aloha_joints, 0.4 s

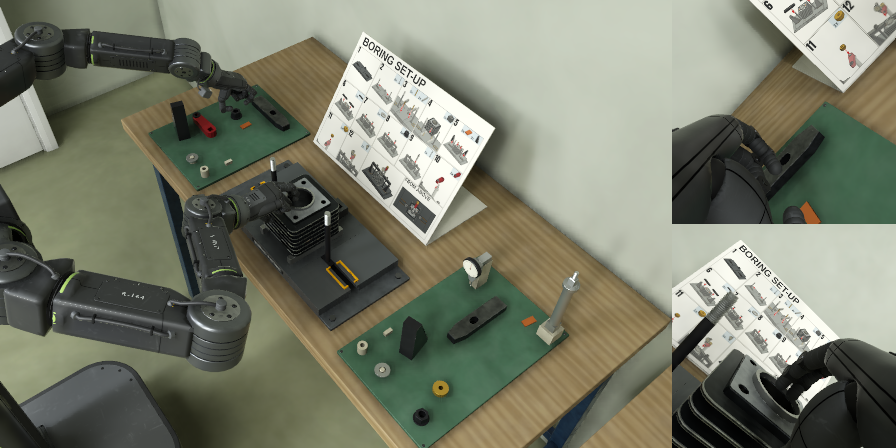R joints 75 50 -98 119 -1 -69 95, 577 -154 131, 54 -1 -84, 84 0 54, 53, tips 13 6 104, 20 72 106, 5 71 106, -8 34 55, -18 33 49. L joints 83 35 -96 67 67 -44 36, 696 209 89, 3 -1 -100, -99 13 -3, 17, tips 14 -19 90, 14 -60 90, 5 -37 62, -8 -34 55, -18 -33 49. Torso joints 704. Base. Camera 99 -957 1162, 40 52 -76, 79 -61 0
[1.452, 0.615, -1.672, 1.169, 1.168, -0.774, 0.624, 0.21, 0.014, -0.019, 0.090, 0.014, -0.060, 0.090, 0.005, -0.037, 0.062, -0.008, -0.034, 0.055, -0.018, -0.033, 0.049, 1.312, 0.869, -1.706, 2.079, -0.014, -1.212, 1.658, 0.65, 0.013, 0.006, 0.104, 0.020, 0.072, 0.106, 0.005, 0.071, 0.106, -0.008, 0.034, 0.055, -0.018, 0.033, 0.049, 0.704, 0.000, 0.000, 0.000]

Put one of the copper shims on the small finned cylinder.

[1.371, 0.497, -1.680, 0.895, 1.146, -0.726, 0.673, 0.28, 0.014, -0.015, 0.091, 0.013, -0.063, 0.092, 0.005, -0.037, 0.062, -0.008, -0.034, 0.055, -0.018, -0.033, 0.050, 1.409, 0.894, -1.678, 2.136, 0.108, -1.239, 1.597, 0.64, 0.013, 0.007, 0.104, 0.020, 0.072, 0.106, 0.005, 0.071, 0.106, -0.008, 0.034, 0.055, -0.017, 0.033, 0.049, 0.705, 0.000, 0.000, 0.000]
